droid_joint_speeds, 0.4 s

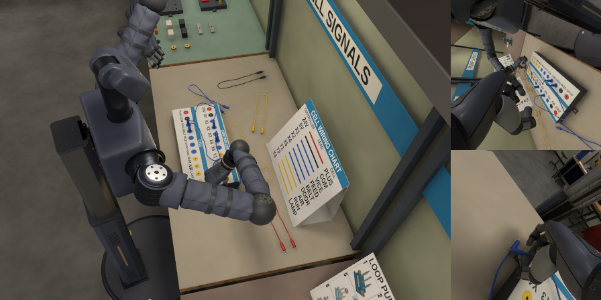R joints 73 33 -101 109 -75 86 66, 316 -114 50, 1 6 -100, -99 -12 -1, 13, tips 18 27 107, 17 67 107, 7 44 74, -10 40 66, -22 39 59. L joints 140 13 111 114 48 99 -45, 300 420 291, 51 -25 -82, 40 91 -3, 14, tips 18 -27 106, 17 -67 108, 7 -44 74, -10 -41 66, -21 -39 59. Torso joints 753. Base. Camera -10 -879 1385, 26 55 -79, 91 -42 1

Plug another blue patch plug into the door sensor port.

[-0.03, -0.18, -0.15, -0.14, -0.10, 0.08, 0.01, 0.86, 0.000, 0.000, 0.000, 0.000, 0.000, 0.000, 0.000, 0.000, 0.000, 0.000, 0.000, 0.000, 0.000, 0.000, 0.000, 0.00, 0.00, 0.00, 0.00, 0.00, 0.00, 0.00, 0.86, 0.000, 0.000, 0.000, 0.000, 0.000, 0.000, 0.000, 0.000, 0.000, 0.000, 0.000, 0.000, 0.000, 0.000, 0.000, 0.000, 0.000, 0.000, 0.000]
